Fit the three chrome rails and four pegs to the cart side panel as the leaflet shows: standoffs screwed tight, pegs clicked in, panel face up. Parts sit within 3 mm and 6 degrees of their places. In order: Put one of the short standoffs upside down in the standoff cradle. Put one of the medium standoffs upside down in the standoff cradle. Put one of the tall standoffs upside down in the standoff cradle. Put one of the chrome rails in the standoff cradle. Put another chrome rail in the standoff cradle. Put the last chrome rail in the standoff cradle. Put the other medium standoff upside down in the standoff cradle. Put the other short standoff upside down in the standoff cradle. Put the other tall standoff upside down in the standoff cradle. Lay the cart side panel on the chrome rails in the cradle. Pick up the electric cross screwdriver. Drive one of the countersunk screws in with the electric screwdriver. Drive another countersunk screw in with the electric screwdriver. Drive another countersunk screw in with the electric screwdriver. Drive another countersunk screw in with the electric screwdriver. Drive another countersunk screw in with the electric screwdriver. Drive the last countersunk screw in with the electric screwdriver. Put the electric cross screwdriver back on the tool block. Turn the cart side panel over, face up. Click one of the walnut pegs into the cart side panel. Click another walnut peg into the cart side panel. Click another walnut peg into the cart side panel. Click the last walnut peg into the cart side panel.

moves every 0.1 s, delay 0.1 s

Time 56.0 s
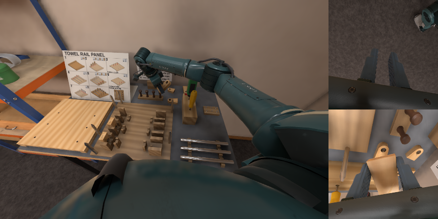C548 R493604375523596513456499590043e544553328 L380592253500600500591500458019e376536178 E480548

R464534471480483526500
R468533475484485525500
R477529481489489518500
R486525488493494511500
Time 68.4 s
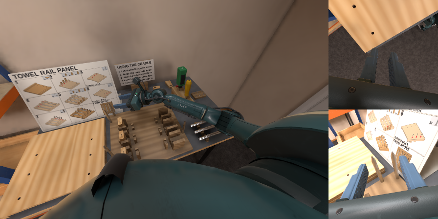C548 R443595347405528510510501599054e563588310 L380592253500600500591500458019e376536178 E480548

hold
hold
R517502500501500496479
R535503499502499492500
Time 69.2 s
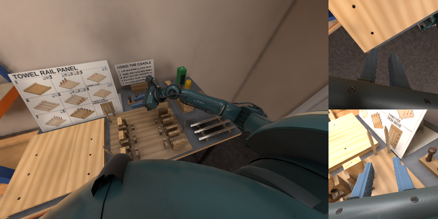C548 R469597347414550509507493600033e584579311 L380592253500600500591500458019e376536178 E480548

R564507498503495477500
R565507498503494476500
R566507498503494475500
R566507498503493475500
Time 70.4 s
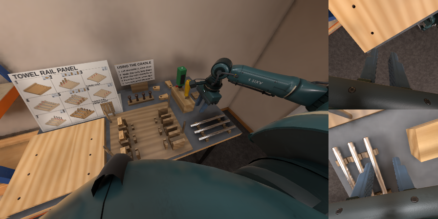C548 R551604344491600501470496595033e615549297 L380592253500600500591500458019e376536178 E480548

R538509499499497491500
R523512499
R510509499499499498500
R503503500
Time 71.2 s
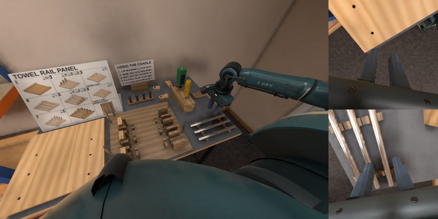C548 R563608344500600500467500594033e618547293 L380592253500600500591500458019e376536178 E480548

R500530498500499500500
R500538497
R500537497
R500533498
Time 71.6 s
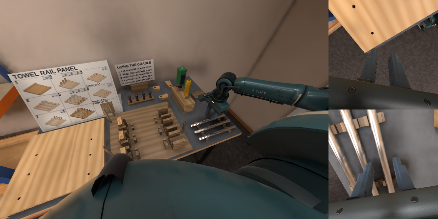C548 R563622343500600500466500594033e617551294 L380592253500600500591500458019e376536178 E480548

R500527499
R499515500
R500505500
hold
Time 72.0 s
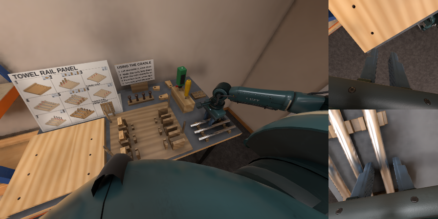C548 R563629343500600500466500594033e616553294 L380592253500600500591500458019e376536178 E480548

R500500500500499500467
hold
R500499500500500500500
hold
hold
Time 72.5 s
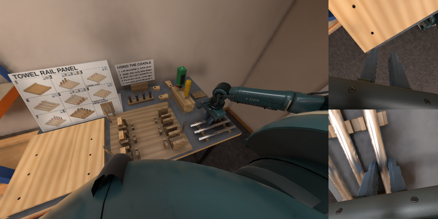C548 R563629343500600500465500594015e617553294 L380592253500600500591500458019e376536178 E480548

R500500500
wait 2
R498488500
R495475500
R488469500
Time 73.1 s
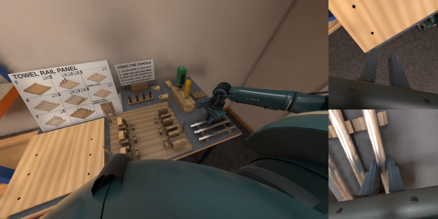C548 R562626343500600500465500594015e617552294 L380592253500600500591500458019e376536178 E480548

R479470499
R466471499e486505518
R455472499e479509525
R450473499
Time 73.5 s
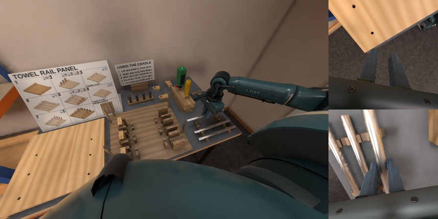C548 R551613342500600500465500594015e611554301 L380592253500600500591500458019e376536178 E480548

R448475498
R447479498
R445484498
R444490498
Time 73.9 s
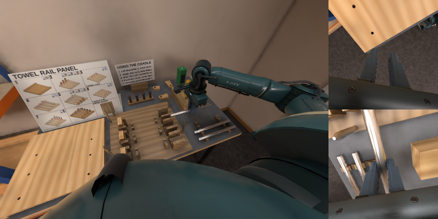C548 R529603341500600500465500594015e595559314 L380592253500600500591500458019e376536178 E480548

R443496498
R443502498
R443508498501500501500
R444513498
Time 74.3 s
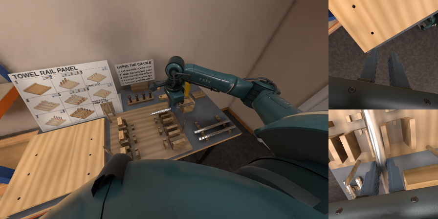C548 R505602340501600499465501594015e573563323 L380592253500600500591500458019e376536178 E480548

R447517498
R455520498
R465521499
R477523499
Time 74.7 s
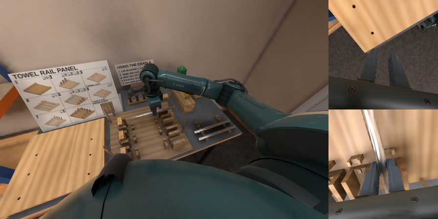C548 R484610339500600500465500594015e555567324 L380592253500600500591500458019e376536178 E480548

R486524500
R493525500
R497522500
R500514499
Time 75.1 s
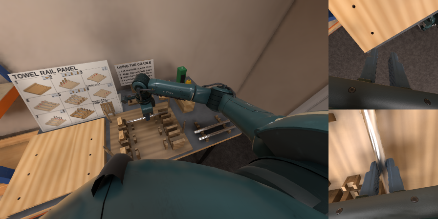C548 R478620339500600500465500594015e551570323 L380592253500600500591500458019e376536178 E480548

hold
hold
hold
R499501500
R499502499500501499500
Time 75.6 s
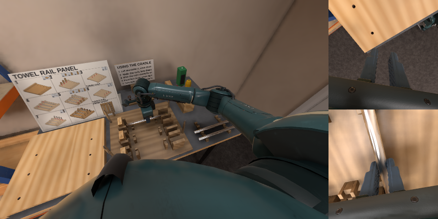C548 R478622339500600500465500594015e552571322 L380592253500600500591500458019e376536178 E480548

R499504499
R499505499
R499505499
R500505499
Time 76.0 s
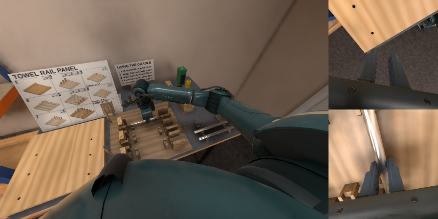C548 R478624339501600500466500594015e551572322 L380592253500600500591500458019e376536178 E480548

R500506500
R500506500
R500506500
R500506500
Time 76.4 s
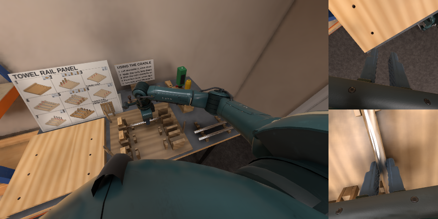C548 R478626339501600500466500594015e551572322 L380592253500600500591500458019e376536178 E480548

R500500500
hold
hold
hold
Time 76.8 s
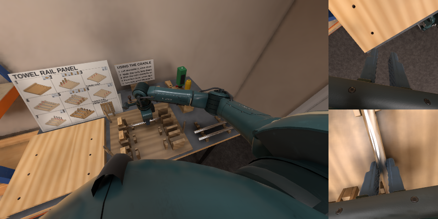C548 R478626339501600500466500594015e551572322 L380592253500600500591500458019e376536178 E480548

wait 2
R498500500
R496501499
R494501498
R494501498
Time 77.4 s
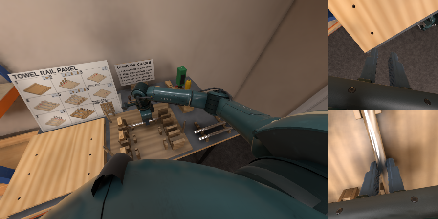C548 R476626338501600500466500594015e549572322 L380592253500600500591500458019e376536178 E480548

R494501498
R493501498
R492501497
R493501498
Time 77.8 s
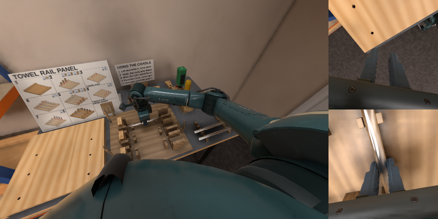C548 R474626337501600500466500594015e547572322 L380592253500600500591500458019e376536178 E480548

R497501499
hold
hold
R498501499
R496501498
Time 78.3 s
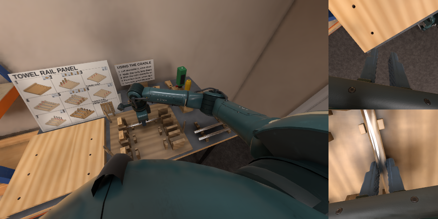C548 R473626337501600500466500594015e546572321 L380592253500600500591500458019e376536178 E480548

R500500500
hold
hold
R500501500
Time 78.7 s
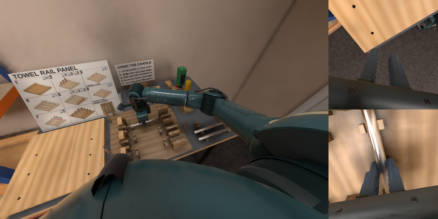C548 R473626337501600501466500594015e546572322 L380592253500600500591500458019e376536178 E480548

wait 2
R500501500500500500518
hold
R500501500
hold
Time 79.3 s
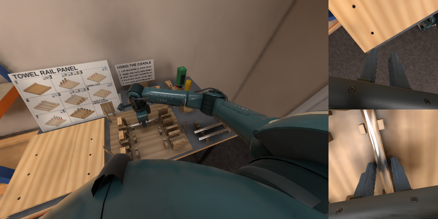C548 R473627337501600501466500594033e546572321 L380592253500600500591500458019e376536178 E480548

hold
R500493500
R500484500
R500479501
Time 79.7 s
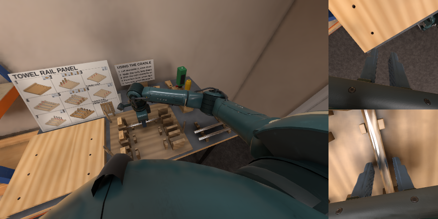C548 R473624337501600501466500594033e546571322 L380592253500600500591500458019e376536178 E480548

R501480501
R510480500
R523479499
R537477499
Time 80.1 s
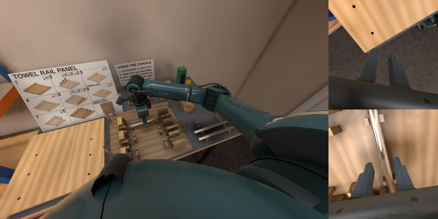C548 R477615337501600501466500594033e551568324 L380592253500600500591500458019e376536178 E480548

R547477498
R554480498499500500500
R557484498
R558489498
